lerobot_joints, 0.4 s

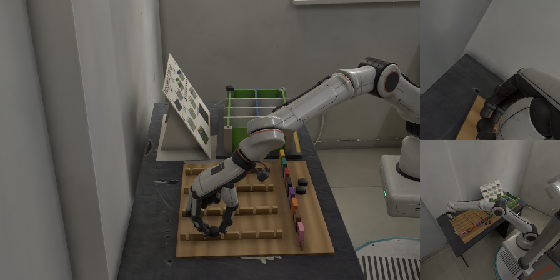R joints -45 46 57 -43 57 34, 682 533 80, 1 0 -100, 99 16 1, 23, tips 21 43 176, 34 87 178, 9 88 178, -14 60 80, -31 60 72. Torso joints 336. Base. Camera 462 1778 941, 16 -89 -43, -99 -16 -3
{"j1.pos": -45.0, "j2.pos": 46.2, "j3.pos": 56.5, "j4.pos": -43.5, "j5.pos": 56.9, "j6.pos": 34.1, "grip.pos": 17, "thumb_x.pos": 21.2, "thumb_y.pos": 42.8, "thumb_z.pos": 176.5, "index_x.pos": 33.7, "index_y.pos": 87.1, "index_z.pos": 178.0, "middle_x.pos": 8.6, "middle_y.pos": 88.1, "middle_z.pos": 177.6, "ring_x.pos": -14.2, "ring_y.pos": 60.1, "ring_z.pos": 79.7, "little_x.pos": -31.2, "little_y.pos": 59.7, "little_z.pos": 72.2, "t1.pos": 336.3, "forward.pos": 0.0, "left.pos": 0.0, "turn_left.pos": 0.0}

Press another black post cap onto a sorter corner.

{"j1.pos": -44.5, "j2.pos": 44.3, "j3.pos": 57.0, "j4.pos": -43.1, "j5.pos": 58.2, "j6.pos": 32.3, "grip.pos": 6, "thumb_x.pos": 22.2, "thumb_y.pos": 55.8, "thumb_z.pos": 173.4, "index_x.pos": 32.5, "index_y.pos": 80.2, "index_z.pos": 176.0, "middle_x.pos": 8.2, "middle_y.pos": 83.5, "middle_z.pos": 176.2, "ring_x.pos": -14.4, "ring_y.pos": 61.8, "ring_z.pos": 79.2, "little_x.pos": -30.3, "little_y.pos": 59.0, "little_z.pos": 72.8, "t1.pos": 336.4, "forward.pos": -0.1, "left.pos": 0.0, "turn_left.pos": 0.0}
